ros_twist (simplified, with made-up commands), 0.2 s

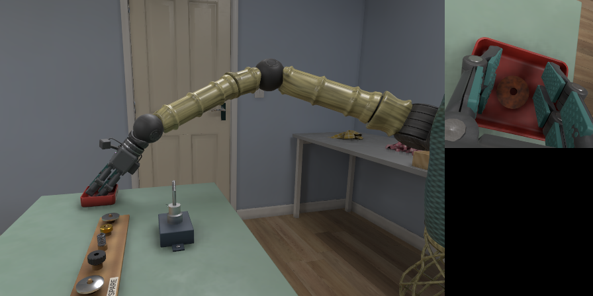R 1056 -407 34, 65 -3 -76, -2 -100 2, 49. Camera 931 462 313, -28 -94 -19, -96 28 0

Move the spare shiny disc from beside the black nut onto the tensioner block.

twist: {linear: {x: 0.001, y: 0.006, z: 0.039}, angular: {x: 0.01, y: 0.01, z: 0.07}}
gripper: {position: 0.049}
